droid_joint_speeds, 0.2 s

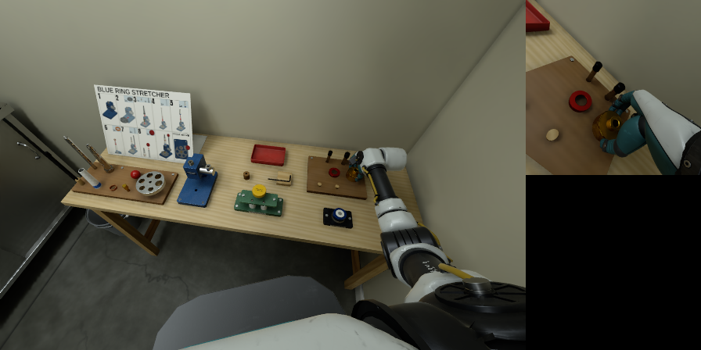R joints 23 30 62 29 -51 -3, 529 -499 848, 0 0 -100, 98 -19 0, 51, tips 15 13 125, 24 79 126, 6 79 125, -10 40 63, -21 40 56. Torso joints 448. Base. Camera 65 -20 1543, 60 -12 -79, -20 -98 0

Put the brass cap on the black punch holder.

[-0.27, 0.15, 0.59, 0.15, -0.30, 0.08, 0.63, 0.004, 0.007, -0.006, -0.001, -0.014, -0.006, 0.000, -0.013, -0.005, 0.000, 0.000, -0.006, 0.000, 0.000, 0.000, 0.000, 0.000, 0.000, 0.00]
